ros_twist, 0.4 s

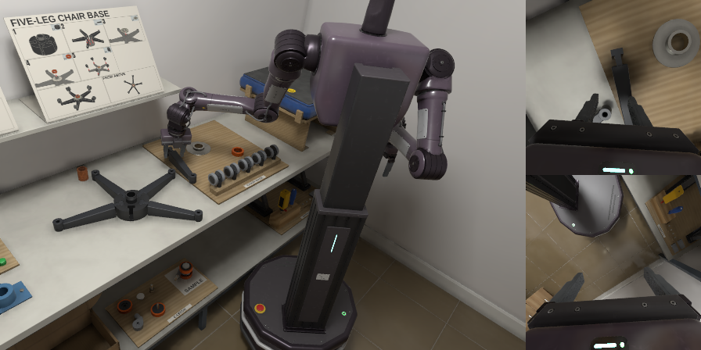R 239 -245 108, 0 0 -100, 96 26 0, 110. L 216 600 83, 21 12 -97, 34 -94 -4, 54. Base. Camera -1095 384 961, 81 -9 -58, -2 -99 13

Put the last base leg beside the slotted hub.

right_twist: {linear: {x: 0.001, y: 0.000, z: -0.001}, angular: {x: 0.00, y: 0.00, z: 0.00}}
right_gripper: {position: 0.110}
left_twist: {linear: {x: 0.068, y: -0.028, z: -0.020}, angular: {x: -0.04, y: -0.08, z: 0.62}}
left_gripper: {position: 0.054}
cmd_vel: {linear: {x: 0.000, y: 0.000}, angular: {z: 0.000}}
